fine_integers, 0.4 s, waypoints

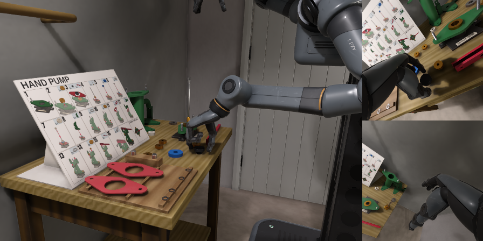R 473 -39 482, 0 0 -100, 100 0 0, 96, tips 17 -13 122, 29 106 123, 6 107 125, -18 107 121. L 374 308 17, -1 0 -100, -99 -15 0, 28, tips 17 -16 124, 26 -77 125, 6 -44 75, -13 -40 67. Base. Camera 98 1086 326, 39 -88 -26, -91 -41 1
47331,-3899,48239,-22210,-22216,6,9600,1684,-1269,12194,2906,10595,12350,560,10699,12462,-1797,10678,12109,37441,30800,1715,23823,-20467,-103,2823,1688,-1553,12351,2625,-7681,12522,560,-4372,7528,-1308,-3999,6692,0,0,0

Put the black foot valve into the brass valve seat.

47337,-3890,48239,-22211,-22215,5,9600,1682,-1266,12195,2905,10594,12350,560,10697,12462,-1797,10676,12109,37436,30796,1731,23821,-20463,-98,1879,1692,-2185,12354,2600,-6817,12524,560,-4374,7540,-1309,-3994,6696,-1,0,3
